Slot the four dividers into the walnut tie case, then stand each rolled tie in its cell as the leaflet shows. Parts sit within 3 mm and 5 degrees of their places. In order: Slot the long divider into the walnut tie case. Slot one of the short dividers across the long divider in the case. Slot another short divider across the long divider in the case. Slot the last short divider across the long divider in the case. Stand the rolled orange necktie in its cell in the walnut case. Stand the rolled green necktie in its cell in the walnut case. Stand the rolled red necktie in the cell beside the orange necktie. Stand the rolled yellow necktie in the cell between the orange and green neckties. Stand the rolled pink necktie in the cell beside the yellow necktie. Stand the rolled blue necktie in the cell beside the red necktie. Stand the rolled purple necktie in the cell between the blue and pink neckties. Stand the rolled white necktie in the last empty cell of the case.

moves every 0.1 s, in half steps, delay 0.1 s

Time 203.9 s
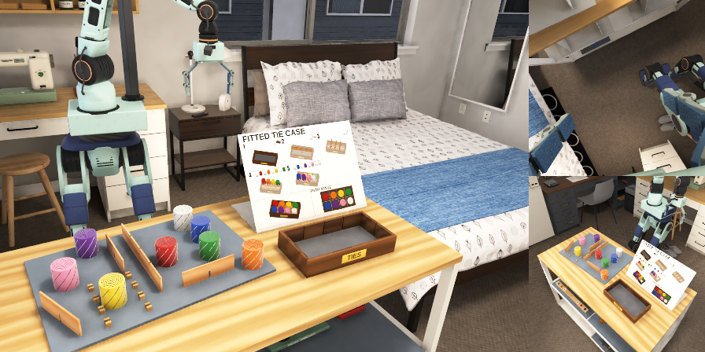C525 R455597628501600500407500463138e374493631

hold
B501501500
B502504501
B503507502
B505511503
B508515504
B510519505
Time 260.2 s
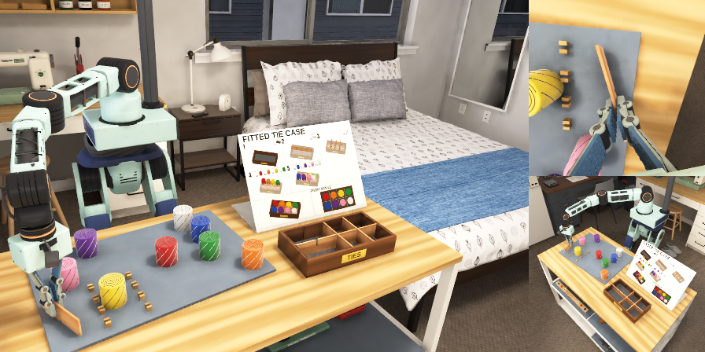C525 R395664429500600500443500418003e366583511

hold
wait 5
R498472501e494492500
R500440500e492474500
R502412501e492456500
R514404507e496448501
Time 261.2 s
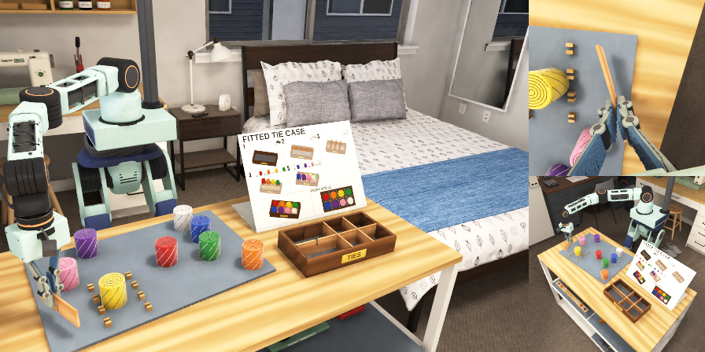C525 R395656429500600499443500418003e364581511

R545420521500504500500e499460498
R575446534501510502500
R594476543502514501500
R599494546502516499500e522492496
R602502547501516498500e524502496
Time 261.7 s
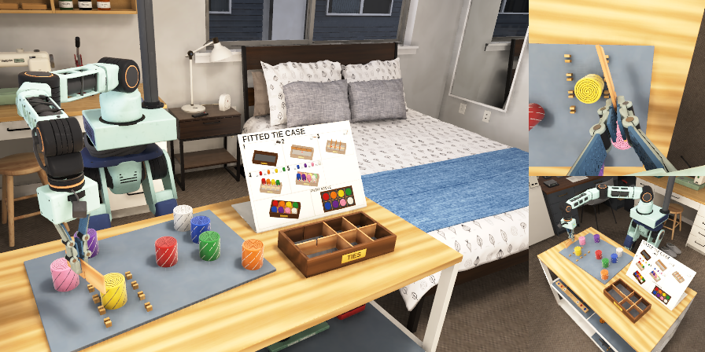C525 R412641436499600499437499423003e365570511

R601504545501516498500e533504493
R601506545502516499500e538502496
R599506546500514500500e542500495
R602506547499514498500e548504493
R602506547499514498500e554502494
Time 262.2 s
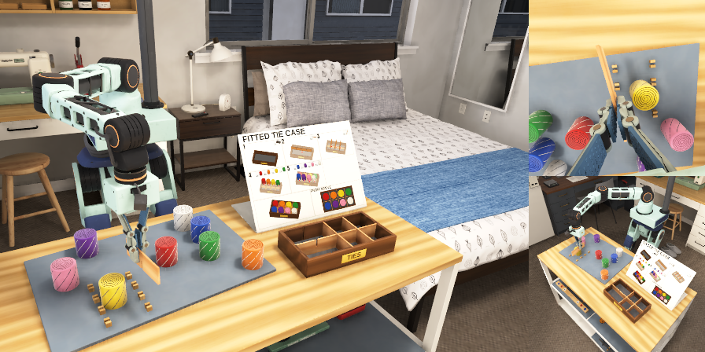C525 R440642449499600499426499433003e374570509

R602506547502516499500e562502498
R599506546500516500500e566504499
R599506546499514498500e566504501
R601504545499514498500e568500507
R599504544499514498500e573502509
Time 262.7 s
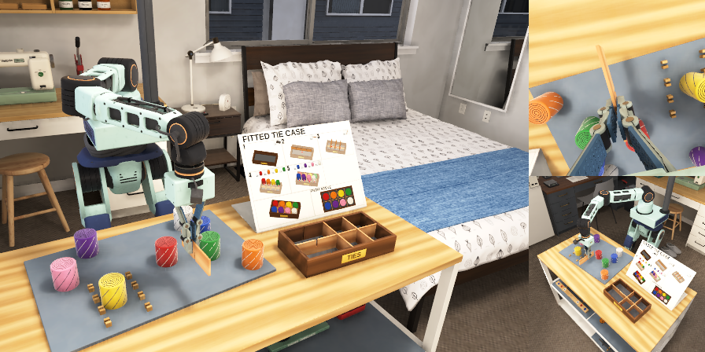C525 R467644461499600500417499444003e391571509

R599504546499514498500e578504512
R583506538500512500500e568506515
R564504530500510500500e554504515
R533502516e527502507
R509500504
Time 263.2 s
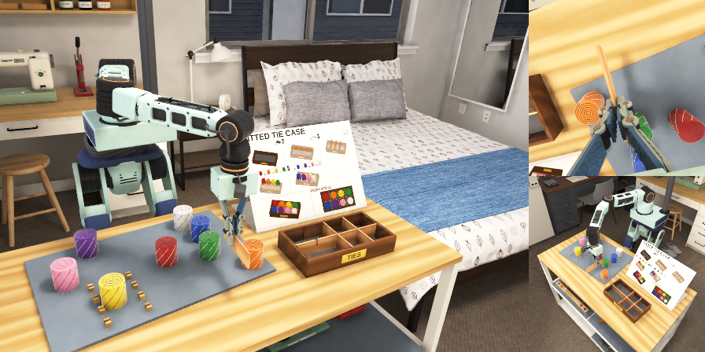C525 R489645472499600500411499454003e411572512

R499498498499500498500
hold
R500500500
B500502500
B500506500
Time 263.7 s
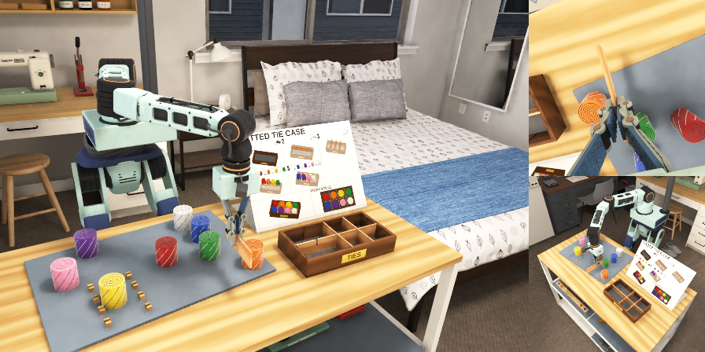C525 R489645472500600500411500454003e411572513

B500512500
B500517500
B500521500
B500524500
B500528500
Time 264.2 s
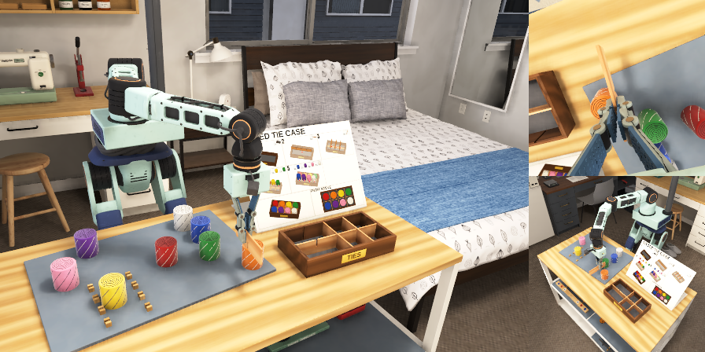C525 R496645476500600500411500454003e417572516

B500531500
B500534500
B500535500
B500537500
B500537500
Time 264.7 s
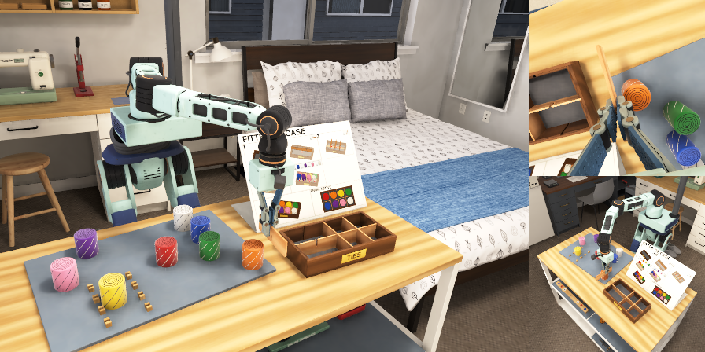C525 R512645485500600500411500454003e432572525

B500536500
B500536500
B500535500
B500533500
B500530500
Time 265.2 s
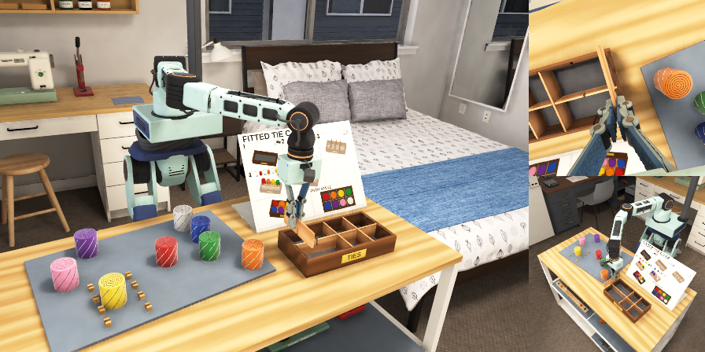C525 R529645495500600500411500454003e449572535

B500527500
B500524500
B500520500
B500516500
B500511500
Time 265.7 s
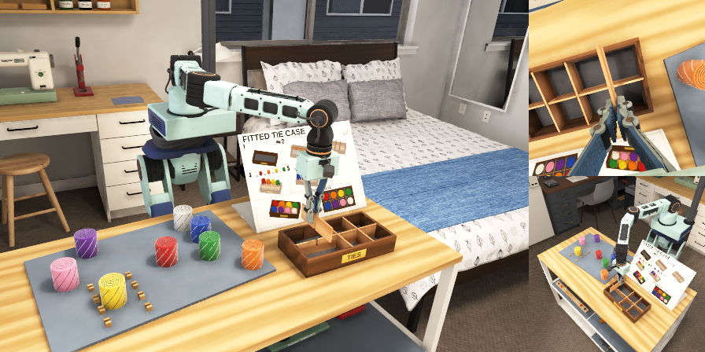C525 R540645502500600500411500454003e461572542

B500506500
hold
hold
R500506500
R498514501
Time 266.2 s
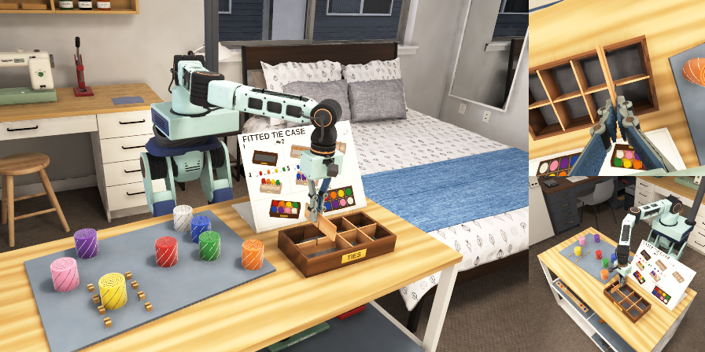C525 R542645503500600500411500454003e464572544

R498522501
R498524501
R498522501
R498518501
R498514501
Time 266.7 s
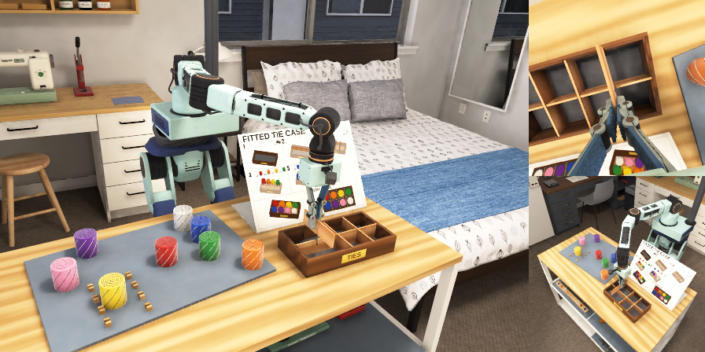C525 R541651503500600500411500454003e463575544

R500510500
hold
hold
R500500500
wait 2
R500504500
R500510500
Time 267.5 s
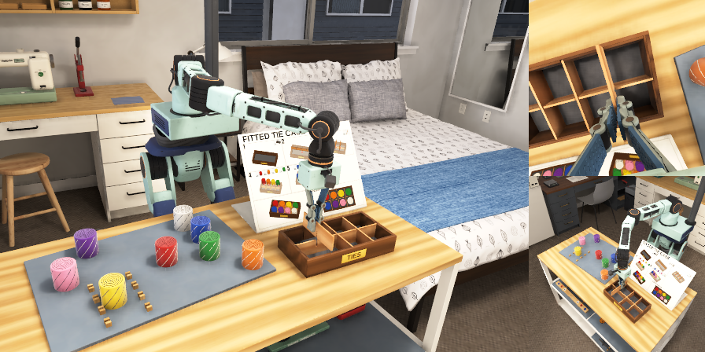C525 R541652503500600500411500454003e463576544

R500512500
R500512500
R500512500
hold
hold
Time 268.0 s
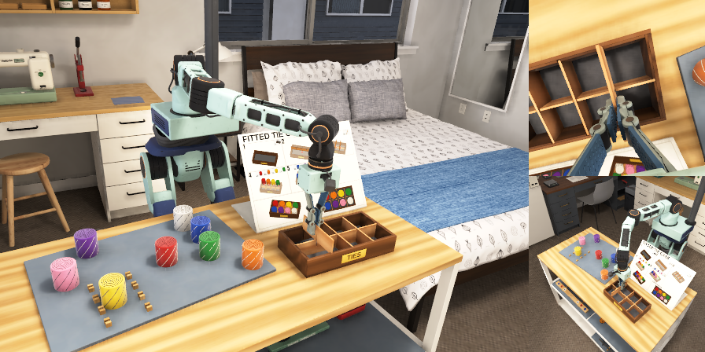C525 R541655503500600500411500454003e464577544

R500500500
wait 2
R500504500502500499500
R500508500
R500512500
R500512500
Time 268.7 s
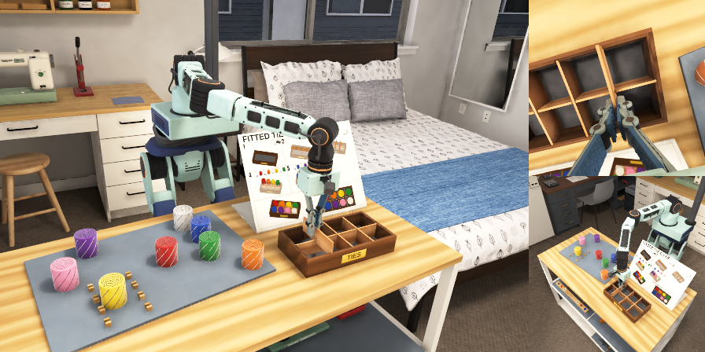C525 R541657503500600501411500454003e464578544

R500510500
R500510500e498514501
R500512500e496512501
R500512500e496508501
R500512500
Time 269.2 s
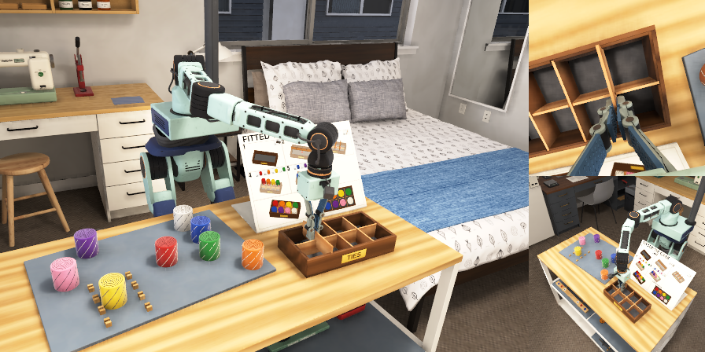C525 R541660503500600500411500454003e464580544

R500510500
R500510500
R500512500
R500512500
R500512500
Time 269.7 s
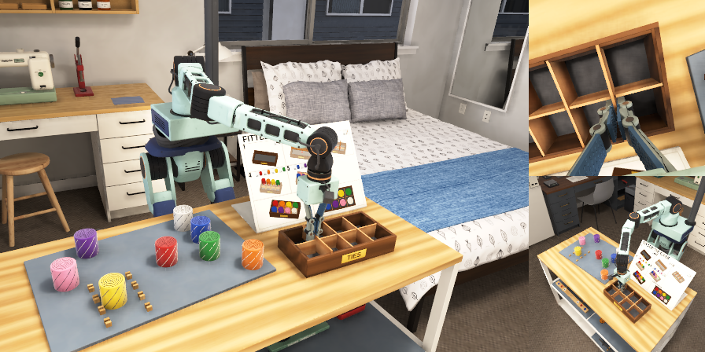C525 R541663503500600501411500454003e464582544

R500510500
R500510500
R500508500
hold
R498506501500500500500
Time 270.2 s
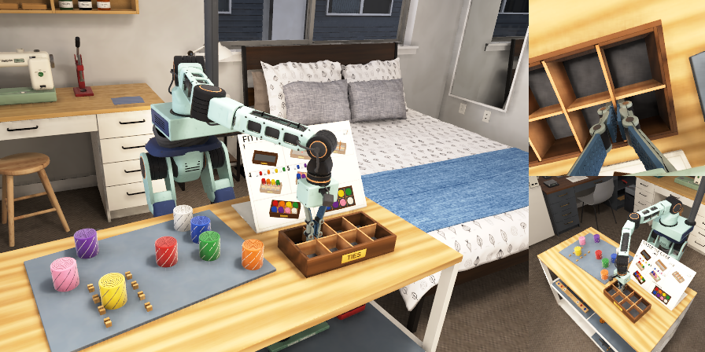C525 R541665503500600500411500454003e464583544

hold
hold
R500500500
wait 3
R500500500500500500512
hold
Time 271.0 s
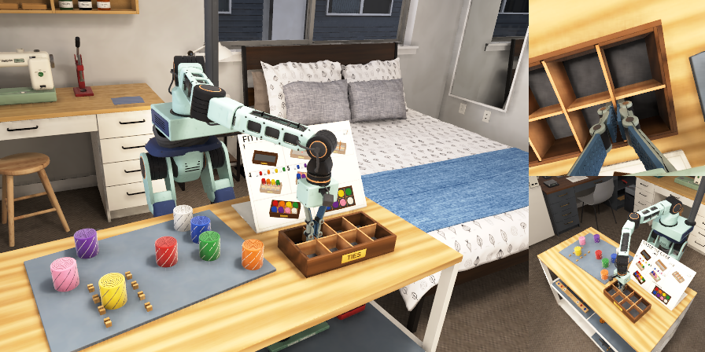C525 R541665503500600500411500454003e464582544

hold
hold
hold
R500484500
R500458500
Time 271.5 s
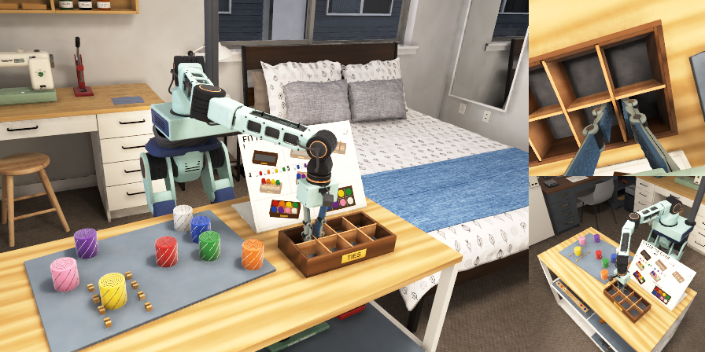C525 R541665503500600500411500454018e464582544

R490430494
R474414488500500500540e475456492
R450422474500500500540e456464489
R424446463500500500540e438476486
R407474455502500499540e428482488
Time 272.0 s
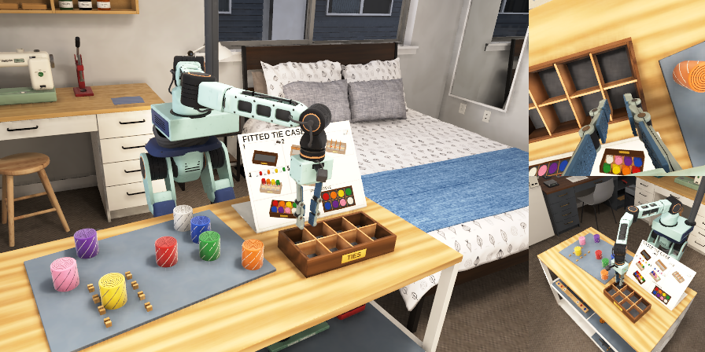C525 R534646499501600499411500454033e458573542

R400492450502500501537e431494492
R400500450e434502495
R402506450e435502499
R414516459e448506499
R438522469e467514499
